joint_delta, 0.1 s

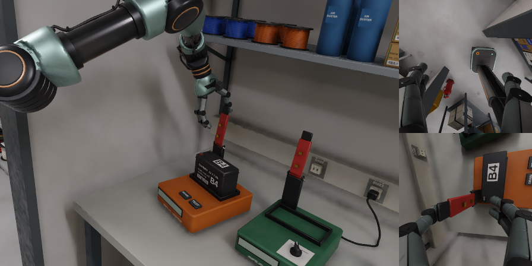R joints -32 128 81 -77 59 62, 503 -651 297, 6 -43 -90, -56 74 -39, 86, tips 0 -52 146, 12 51 147, -12 51 147. L joints 17 134 134 -46 75 -59, 315 326 408, 0 0 -100, 0 -100 0, 126, tips 0 75 145, 12 -74 147, -12 -74 147. Torso joints 813. Camera -486 -512 634, 92 -8 -38, -5 -99 10

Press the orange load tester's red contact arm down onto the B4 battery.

R543492569474543555499t500501500i500500500m500500500 L501498500499501501500
